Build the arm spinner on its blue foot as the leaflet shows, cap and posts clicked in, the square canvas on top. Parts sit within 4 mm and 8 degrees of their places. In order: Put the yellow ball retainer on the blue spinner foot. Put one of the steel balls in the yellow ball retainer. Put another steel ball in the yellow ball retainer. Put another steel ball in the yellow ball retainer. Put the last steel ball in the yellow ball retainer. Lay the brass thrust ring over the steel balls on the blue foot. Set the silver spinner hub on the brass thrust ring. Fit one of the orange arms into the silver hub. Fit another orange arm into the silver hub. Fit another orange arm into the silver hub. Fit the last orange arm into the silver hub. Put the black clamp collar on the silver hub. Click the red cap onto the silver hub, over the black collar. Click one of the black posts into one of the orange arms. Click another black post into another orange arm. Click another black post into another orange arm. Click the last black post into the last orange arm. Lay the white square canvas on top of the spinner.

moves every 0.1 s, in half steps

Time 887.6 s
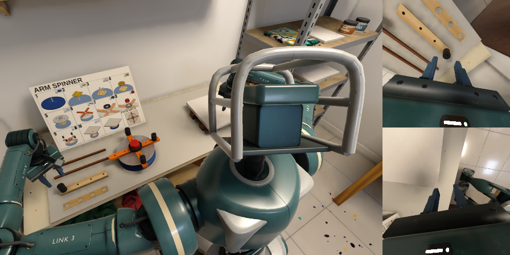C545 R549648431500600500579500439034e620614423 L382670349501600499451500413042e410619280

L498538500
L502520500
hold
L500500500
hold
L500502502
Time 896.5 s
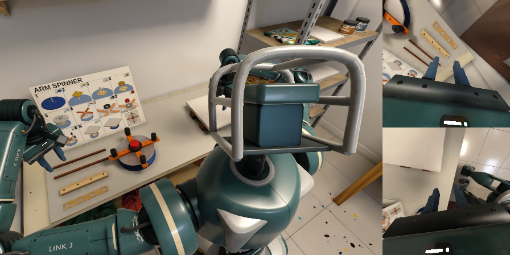C545 R536636424500600500580500440034e608601426 L398636344501600501454501411036e411613277

L489492486
hold
hold
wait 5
R500502498498498500500
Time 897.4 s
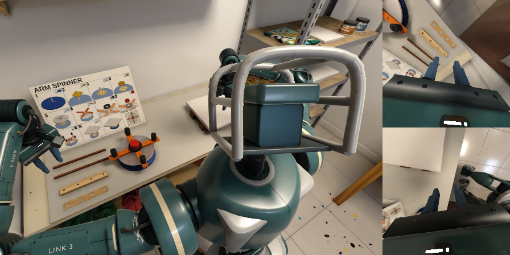C545 R536636424500600500580500440034e608601426 L398636343500600500454500411036e411613276

R501504494494494501500
R502508488490488502500
R503512481487484504500e512508498
R504514477481480505500e515504495
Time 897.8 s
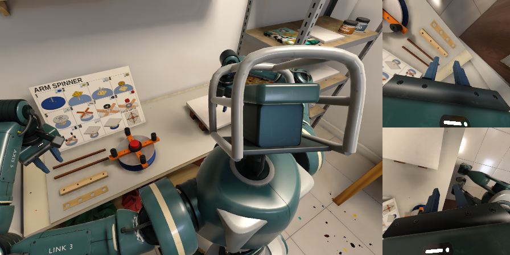C545 R536637422499600494584498446034e609603426 L398636343500600500454500411036e411613276

R505514471477478508500e519506495
R505514467474474512500e521512494
R503514459470470515500e523514494
R505512455469468519500e525520494
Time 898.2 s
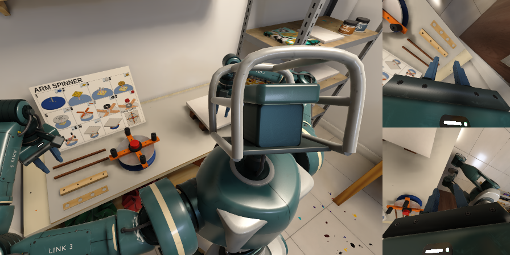C545 R537640415494597475593497463034e614605425 L398636343500600500454500411036e411613276

R504508453465468524500e531518491
R504502449462468531500e533518489
R502498449462468537500e534520486
R498490450462470543500e538520484
